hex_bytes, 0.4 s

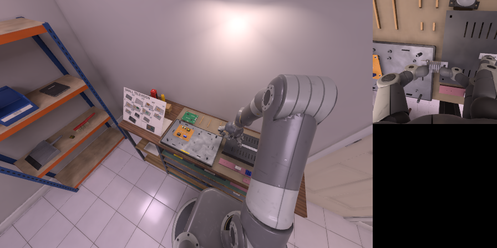R 294 766 489, -7 98 19, 89 15 -43, 22, tips 0 -25 158, 30 113 167, 0 20 160, -30 111 167. Base. Head 28 52. Camera 1742, 0 79 62, 100 0 0

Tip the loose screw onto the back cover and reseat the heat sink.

8D1BD380E800800800E12800800800800800800800800800800800800800800800800800
